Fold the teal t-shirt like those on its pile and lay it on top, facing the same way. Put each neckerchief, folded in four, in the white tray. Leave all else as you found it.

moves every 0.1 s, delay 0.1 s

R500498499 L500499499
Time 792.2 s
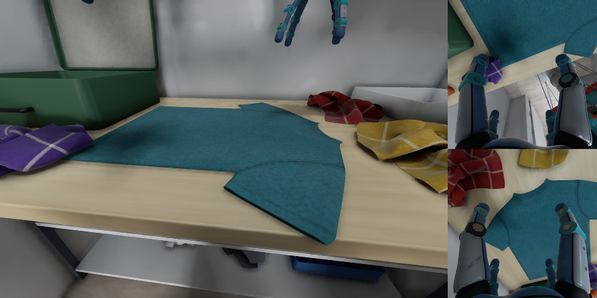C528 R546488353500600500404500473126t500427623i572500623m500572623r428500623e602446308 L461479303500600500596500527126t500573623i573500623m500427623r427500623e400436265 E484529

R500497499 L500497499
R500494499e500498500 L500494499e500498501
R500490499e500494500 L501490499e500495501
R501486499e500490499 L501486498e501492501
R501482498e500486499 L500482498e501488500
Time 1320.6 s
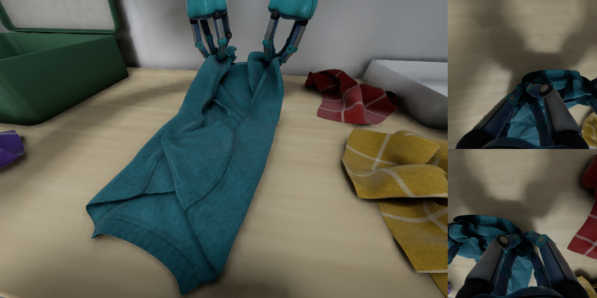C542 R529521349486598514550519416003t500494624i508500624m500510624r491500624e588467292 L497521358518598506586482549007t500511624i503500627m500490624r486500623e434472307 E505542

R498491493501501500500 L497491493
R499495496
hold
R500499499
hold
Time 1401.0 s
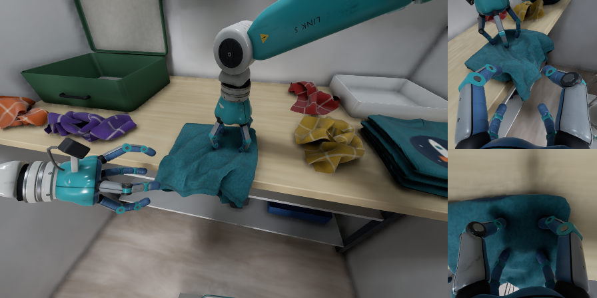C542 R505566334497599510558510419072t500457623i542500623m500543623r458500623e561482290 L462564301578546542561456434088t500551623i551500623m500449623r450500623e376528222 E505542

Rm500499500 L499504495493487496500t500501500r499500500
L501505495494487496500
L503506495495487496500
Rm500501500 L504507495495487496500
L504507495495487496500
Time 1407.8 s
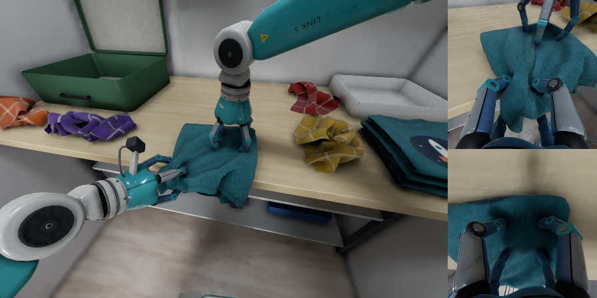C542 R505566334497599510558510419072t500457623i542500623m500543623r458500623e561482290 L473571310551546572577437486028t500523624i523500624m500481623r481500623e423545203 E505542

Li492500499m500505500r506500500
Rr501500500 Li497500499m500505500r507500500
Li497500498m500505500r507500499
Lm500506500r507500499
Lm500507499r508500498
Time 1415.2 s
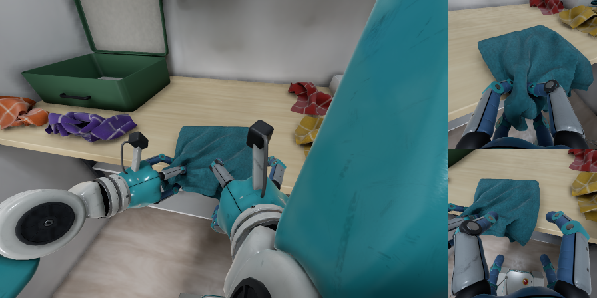C542 R509557288498558581571558460100t500443623i556500623m500556623r443500623e545479288 L475569309551547572577437486008t500513620i512500621m500491624r492500624e427545202 E505542

R499530501505500500500e502534489
R499523504505500500500e499523491
R499516505503500500500e502517494
R499508503e504511497
R500501501
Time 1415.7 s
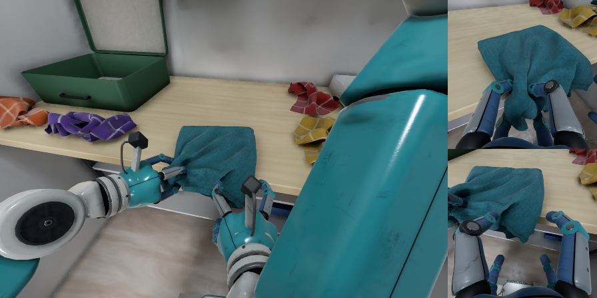C542 R508572289498550586571561466100t500443623i556500623m500556623r443500623e546496283 L475569309551547572577437486008t500513620i512500621m500491624r492500624e427545202 E505542

hold
hold
R500499502501500500500
R500499505
R499500508500500500500
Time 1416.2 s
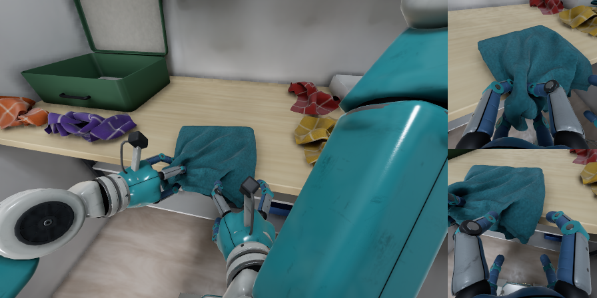C542 R508573290498550587571561466100t500443623i556500623m500556623r443500623e547497283 L475569309551547572577437486008t500513620i512500621m500491624r492500624e427545202 E505542

R499499510e497492502
R499499511e496491502
R499499512
R500499514
R500498514e498492503
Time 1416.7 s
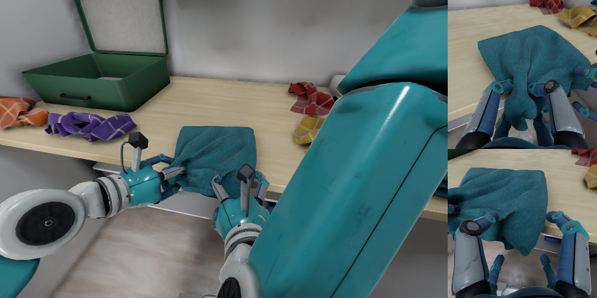C542 R508573297498550587571561466100t500443623i556500623m500556623r443500623e546494284 L475569309551547572577437486008t500513620i512500621m500491624r492500624e427545202 E505542

R500497513e497491503
R500496512
R501495509
R501493506
R500492504
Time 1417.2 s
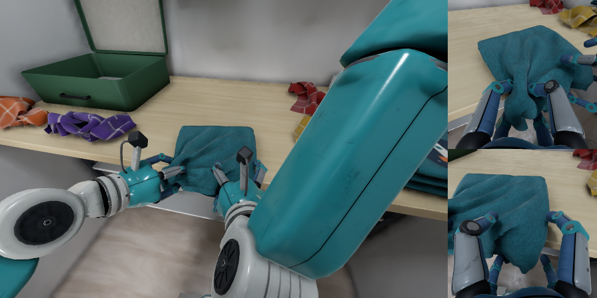C542 R508571303498550587571561466100t500443623i556500623m500556623r443500623e546490285 L475569309551547572577437486008t500513620i512500621m500491624r492500624e427545202 E505542

R500493503
hold
hold
R500498499
hold
hold
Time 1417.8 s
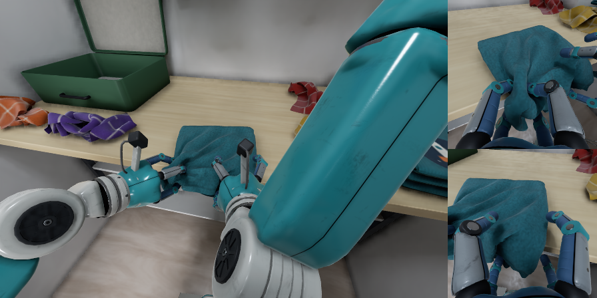C542 R508569304498550587571561466100t500443623i556500623m500556623r443500623e547487286 L475569309551547572577437486008t500513620i512500621m500491624r492500624e427545202 E505542

Rt500509500i495500500m500495500r505500500
hold
Rt500506500i495500500r505500500
Rt500501500i495500500m500495500r506500500
Rt500499500i495500500m500495500r505500500
Rt500500501i495500500m500495500r505500500
Rt500502500i495500500m500495500r505500500
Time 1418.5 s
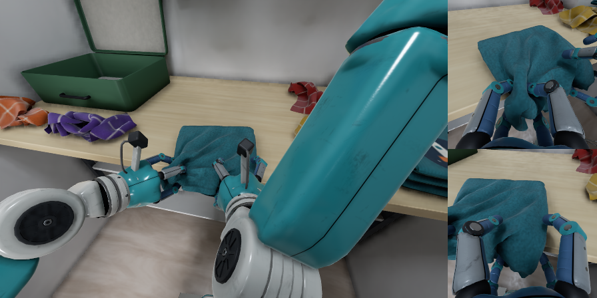C542 R508569304498550587571561466085t500451623i549500623m500549623r451500623e547487286 L475569309551547572577437486008t500513620i512500621m500491624r492500624e427545202 E505542

Rt500503500i495500500m500495500r505500500
Rt500503500i495500500m500495500r505500500
Rt500503500i495500500m500495500r505500500
Rt500504500i495500500m500495500r505500500
Rt500505500i495500500m500495500r505500500
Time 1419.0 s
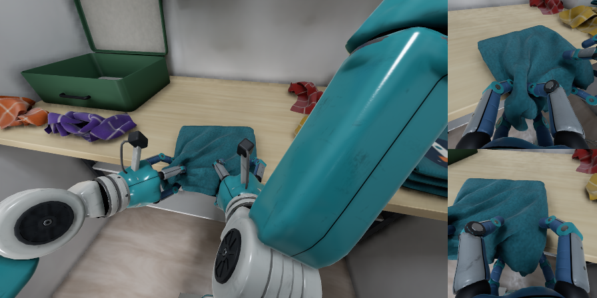C542 R508569304498550587571561466075t500454623i542500623m500542623r457500623e547487286 L475569309551547572577437486008t500513620i512500621m500491624r492500624e427545202 E505542

Rt500505500i495500500m500495500r505500500
Rt500505500i495500500m500495500r505500500
Rt500505500i495500500m500495500r505500500
Rt500505500i495500500m500495500r505500500
Rt500505500i495500500m500495500r505500500
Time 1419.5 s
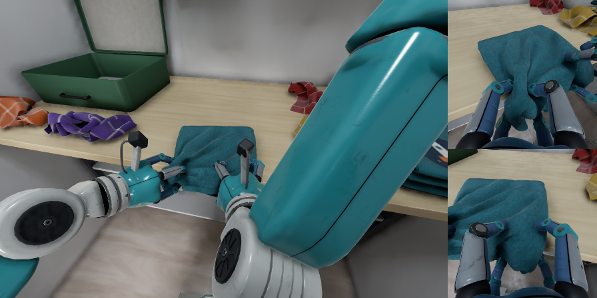C542 R508569304498550587571561466061t500461623i536500623m500536623r464500623e547487286 L475569309551547572577437486008t500513620i512500621m500491624r492500624e427545202 E505542

Rt500506500i495500500m500495500r505500500
Rt500505500i495500500m500494500r505500500
Rt500506500i495500500m500494500r505500500
Rt500506500i495500500m500494500r505500500
Rt500506500i495500500m500494500r505500500
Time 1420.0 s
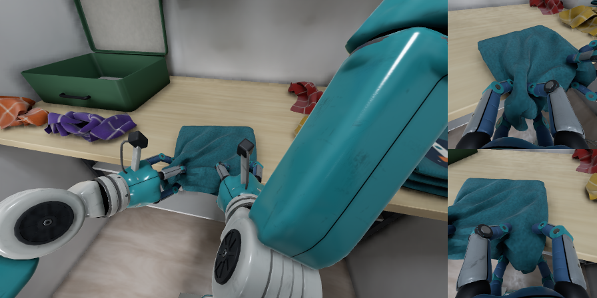C542 R508569304498550586571561466047t500470623i529500623m500530624r471500623e547487286 L475569309551547572577437486008t500513620i512500621m500491624r492500624e427545202 E505542

Rt500506500i495500500m500493499r505500500
Rt500506500i495500500m500493499r505500500
Rt500506500i495500500m500493499r505500500
Rt500506500i495500500m500493499r505500500
Rt500506500i495500500r506500500
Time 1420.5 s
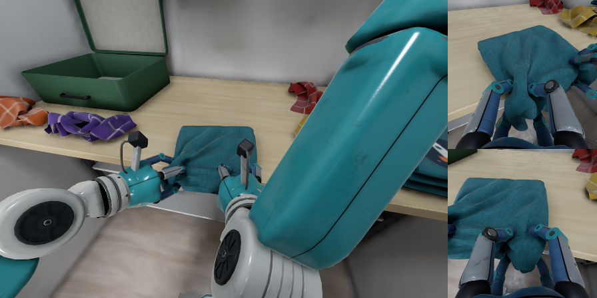C542 R508569304498550586571561466033t500479624i522500623m500525624r477500623e547487286 L475569309551547572577437486008t500513620i512500621m500491624r492500624e427545202 E505542

Rt500506500i495500500m500493500r506500500
Rt500506500i495500500r506500500
Rt500507499i494500499m500493499r507500499
Rt500507499i494500500m500492499r507500499
Rt500508499i494500500m500492499r508500499
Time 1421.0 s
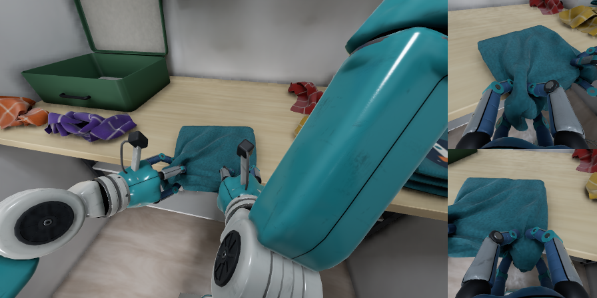C542 R508569303498551586571561465023t500486624i515500623m500522625r483500624e547487286 L475569309551547572577437486008t500513620i512500621m500491624r492500624e427545202 E505542

Rt500503499i494500500m500492499r508500499
Rt500502498i493500499m500491498r504500498
Ri493500499m500491498
Ri492500499m500491498
Ri491500501
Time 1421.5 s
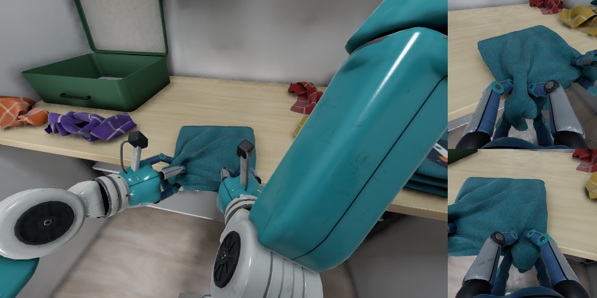C542 R508569303498551586571561465017t500487624i510500625m500518625r485500625e547487286 L475569309551547572577437486008t500513620i512500621m500491624r492500624e427545202 E505542

Ri490500500m500490498
Ri490500498
Ri494500497m500489497
Rm500488497
Rm500487497
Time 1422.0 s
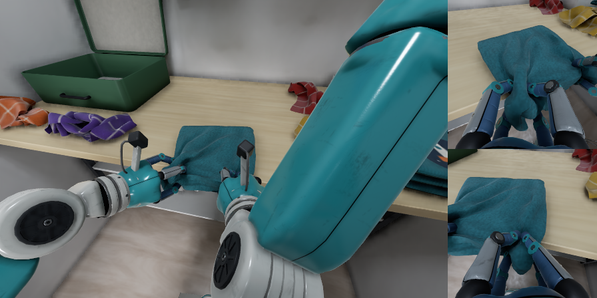C542 R508569303498551586571561465016t500488624i506500628m500517626r484500625e547487286 L475569310551547572577437486008t500513620i512500621m500491624r492500624e427545202 E505542

hold
Rt500502499i493500497
Rt500512494i477500487m500476486r518500490
Rt500521486i462500472m500462472r532500478
Rt500527479i454500457m500455458r539500466
Rt500525480m500456459r538500467
Rt500523482r537500468
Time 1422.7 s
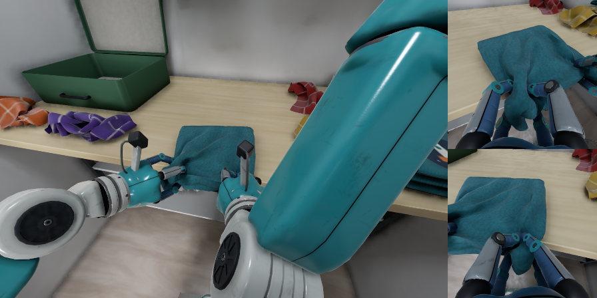C542 R508569303499551586571561465008t500492621i505500627m500513626r487500623e547487286 L475569309551547572577437486008t500513620i512500621m500491624r492500624e427545202 E505542

Rm500457460
hold
hold
hold
hold
R501498504
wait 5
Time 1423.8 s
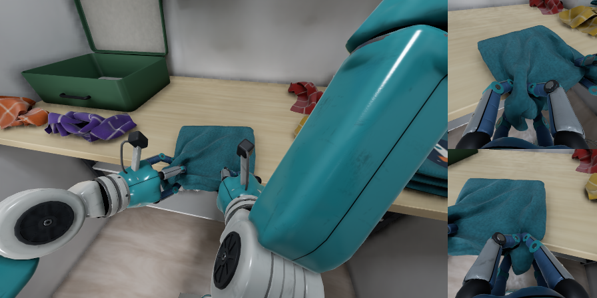C542 R508569303498550586571561466006t500493621i505500627m500513626r487500623e547487286 L475569309551547572577437486008t500513620i512500621m500491624r492500624e427545202 E505542

hold
hold
hold
R501499502
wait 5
R500499501
hold
hold
R501499501
hold
hold
hold
R501499500
hold
R500499500t500521484i457500461m500459463r536500470
Rt500515490i464500473m500465474r529500480
Rt500511493i471500480m500471480r523500485
Rt500509494i474500483m500474483r520500488
Rt500511493i471500481m500471481r523500486
Rt500514492i467500477m500468478r526500483
R500498500t500513492i468500478
Rt500510494i473500483m500473483r521500488
R500499500
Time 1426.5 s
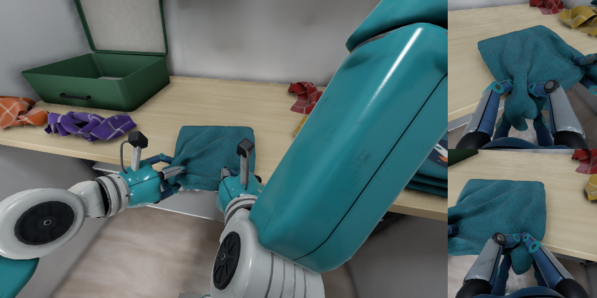C542 R508568303498550587571561466007t500493621i505500627m500513626r486500623e547487286 L475569309551547572577437486008t500513620i512500621m500491624r492500624e427545202 E505542

hold
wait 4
R500496500499500500500 L500495500499500500500
R500493500497500501500 L500492501497501501500
R501489500495500501500 L500489502495503501500
R501486501493500501500 L500486502494503501500
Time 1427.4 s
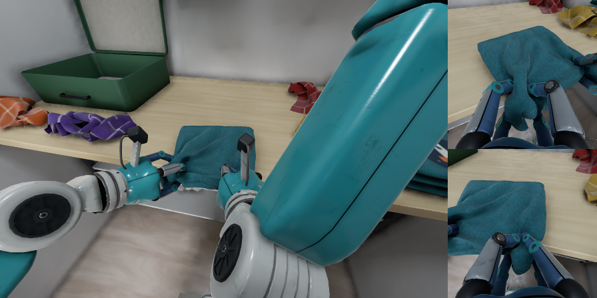C542 R508567303498553585571561464007t500493621i505500627m500514626r486500624e548485287 L476567310552550570577438487008t500513620i512500621m500491624r492500624e428545202 E505542

R500484502492500502500 L500484502492504501500
R500483502492500502500 L500482503491504501500m500539463
R501483503492500502500 L500482504492504501500
R501482504491500502500e513477505 L500482504491504501500
R501482504491500502500e512476504 L501482504491502502500
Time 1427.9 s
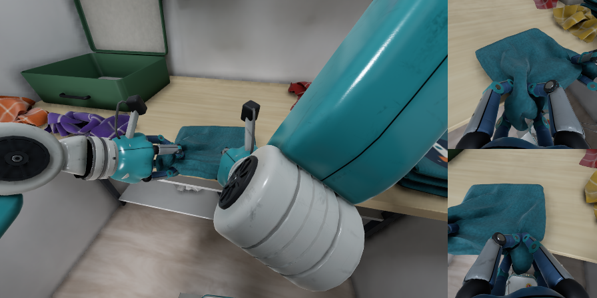C542 R508559304496565576569557455007t500493621i505500627m500514626r486500624e555475291 L476559311555560558577437491008t500513620i512500621m500491624r492500624e427547212 E505542

R501482504490500502500 L501482505491501502500r540500463
R501483505490500502500 L501482506490500502500
R502483507491500502500 L501482507490500502500
R502483507491500502500 L501483508490500502500
R502483507490500502500 L502484507490500502500e501495534
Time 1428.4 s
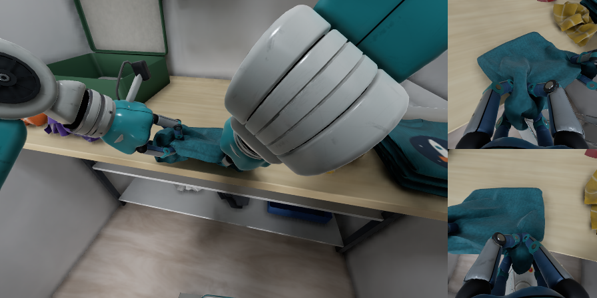C542 R509550307494577563567550445007t500493621i505500627m500514626r486500624e563462292 L476550314554572545580440501007t500512620i512500620m500491624r492500624e429547228 E505542

R502484508490500502500 L502483507491500502500e494493535
R502484509491500502500 L501484508491500502500e490492537
R501484509491500502500 L501484509491499502500e490490537
R502484509491500502500 L502484509491498503500e490488536
R502484509491500502500 L502485509492499503500e491486535
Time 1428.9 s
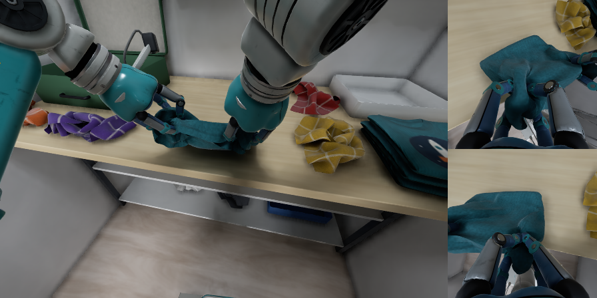C542 R509542312490587548565542437007t500493621i505500627m500514626r486500624e572452292 L477542318550581532582444512007t500512619i511500620m500491624r492500624e427544248 E505542

R502485509491500502500 L502486510492499503500e493485533
R502487509492500501500 L501487510492499502500e496485529
R502488509493500501500 L501487509493499502500e498486525
R502490507495500502500 L501490506495499502500e498489519
R501492504496500501500 L501492504496499501500e497492514
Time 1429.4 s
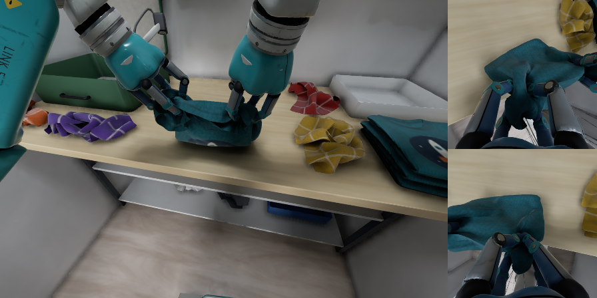C542 R510536317488593535564534431007t500493621i504500627m500514626r486500624e577446290 L478536323545587521584451521007t500512619i511500620m500491624r492500624e424536265 E505542

hold
hold
hold
L500498500
hold
hold
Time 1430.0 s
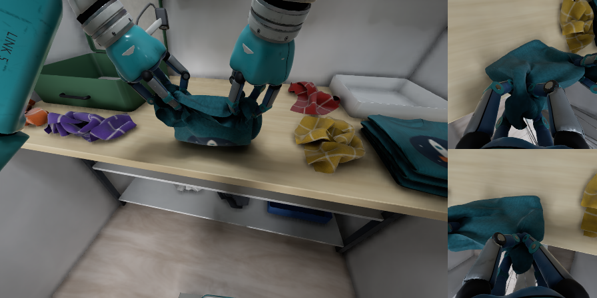C542 R511534318487594533564533430007t500493621i504500627m500514626r486500624e578445290 L479534324545588519585452523007t500512619i511500620m500491624r492500624e423533269 E505542

R501499499
hold
L500499499
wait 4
R500496501499500500500 L500496501499500500500
R501492503498500501500 L500492503498500501500e495492510
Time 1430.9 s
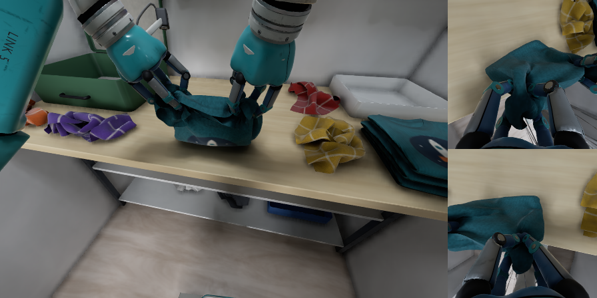C542 R511534318487594533564533430007t500493621i504500627m500514626r486500624e578445290 L479534324545587519585452523007t500512619i511500620m500491624r492500624e423533269 E505542

R502488505497500501500 L501488505497500501500e491486516
R502486507496500501500 L501485507496499501500e491483520
R502483508496500501500 L501483508496499501500r540500462e493481522
R502482508496500501500 L502482509496500501500e494479522
R502480508495500501500 L502481508495500501500i471500476e494477522
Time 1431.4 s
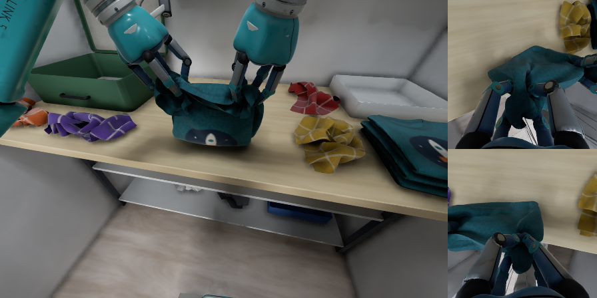C542 R512529321486595527563530429007t500493621i504500627m500514626r486500624e581443289 L479529328543589514585455526007t500512619i511500620m500491624r492500624e420526278 E505542

R502480507495500501500 L501480507495499501500e494477520
R501480506496500501500 L500480506496499501500e494477519
R501481505496500501500 L501480505496500501500e494477517
R501480505497500500500 L501480505497500500500e494477515
R502479505498500500500 L501479505498500500500e493477514
